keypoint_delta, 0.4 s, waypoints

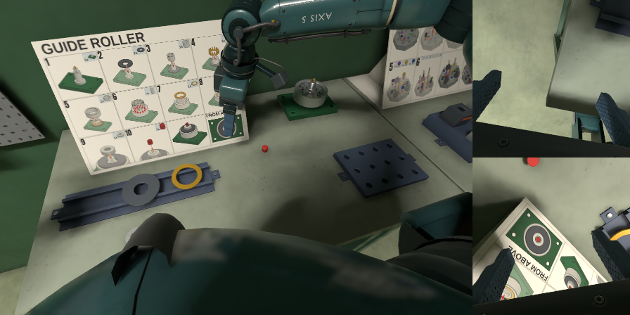R -7 347 401, -9 99 7, -20 5 -98, 90. L -417 320 79, 0 100 0, 96 0 29, 110. Base. Head -17 52. Camera 466, 0 78 62, 100 0 0

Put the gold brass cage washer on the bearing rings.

R400519421478506488553498486 L500500500 B500500500
